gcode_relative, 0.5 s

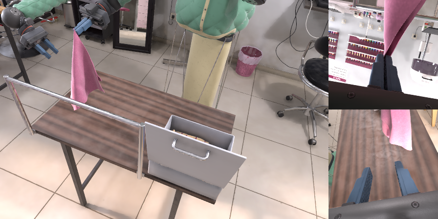R 835 -358 1033, -22 77 -60, 96 28 0, 40. L 815 -162 1209, 95 4 -31, -4 100 0, 2. Camera 1330 587 1653, -62 -38 -69, -60 80 10

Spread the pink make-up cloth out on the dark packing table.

T1 G91 G1 X-2.7 Y-9.3 Z-7.7 A2.6 B0.7 C0.0 S39.6
T2 G91 G1 X-13.1 Y1.2 Z-0.5 A-0.1 B-0.1 C-15.9 S3.8
